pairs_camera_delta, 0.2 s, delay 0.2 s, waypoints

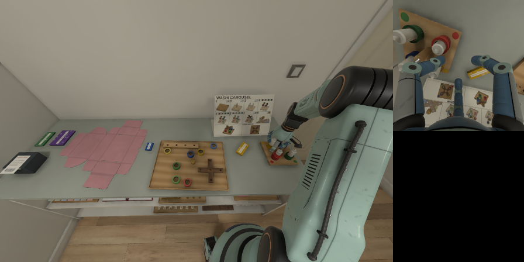R 451 84 760, 1 67 75, -98 -13 12, 57, tips 0 -37 146, 32 18 147, -32 18 146. Base. Head -8 48. Camera 766, 0 -67 -74

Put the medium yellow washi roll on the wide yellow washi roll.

position x=-50 y=+2 z=+12 rotation rx=-0.5 ry=-3.4 rz=-3.0 grip=+1 thumb thumb_x=+0 thumb_y=-1 thumb_z=+0 index index_x=+0 index_y=+0 index_z=+0 middle middle_x=+0 middle_y=+0 middle_z=+0 | base forward=+0 left=+0 turn_left=+0.0
